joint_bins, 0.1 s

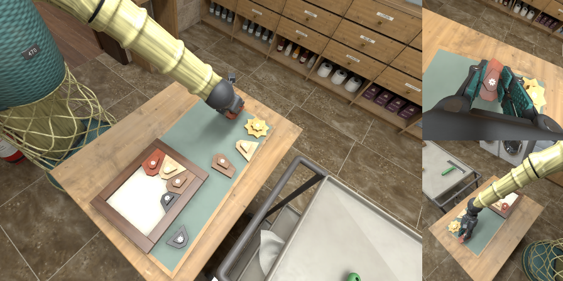R joints 124 -9 17 80 -132 33 -100, 878 172 67, 15 61 -78, 98 -22 1, 31. Torso joints 595. Camera 944 -376 676, -13 51 -85, 93 36 7

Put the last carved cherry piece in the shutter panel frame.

134 129 127 135 133 122 133 2 128
